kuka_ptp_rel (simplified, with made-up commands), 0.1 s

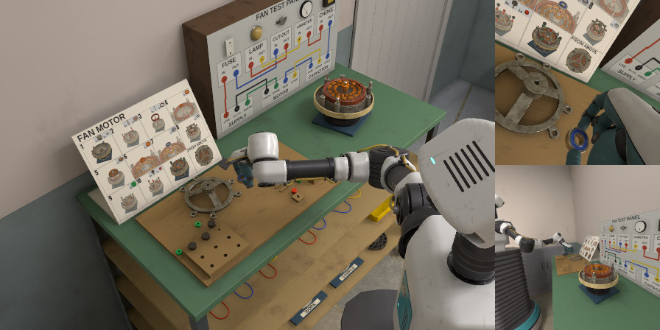R joints -1 62 103 27 -80 71, 422 -570 96, 0 0 -100, 54 -84 0, 14, tips 17 26 107, 17 66 108, 6 45 62, -10 43 56, -22 41 51. Torso joints 345. Base. Camera 255 463 1098, 11 -73 -67, -99 -11 -4

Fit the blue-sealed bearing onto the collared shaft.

PTP_REL {A1 4.06, A2 -0.45, A3 -4.07, A4 -0.06, A5 -1.29, A6 -1.53}
GRIP(0.0)
